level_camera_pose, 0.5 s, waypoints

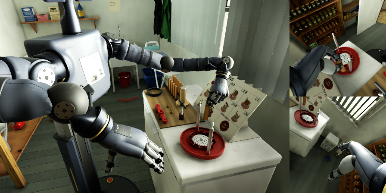R -44 342 300, 0 100 0, 99 0 16, 96, tips 15 -12 123, 21 106 124, 4 106 125, -13 107 122, -28 104 102. L 307 460 781, -37 93 4, 9 -1 100, 5, tips 15 -36 124, 23 -56 125, 7 -55 125, -10 -43 56, -22 -42 51. Base. Camera 667, -2 46 89, 100 5 0
R489585325500600500599500516096t500500500i500500500m500500500r500500500l500500500 L577615445463593504509499600005t500500500i500500500m500500500r500500500l500500500 B500500500

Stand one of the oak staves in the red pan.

L571625437464593508520499598000t500485495i499506498m498509495r500501501
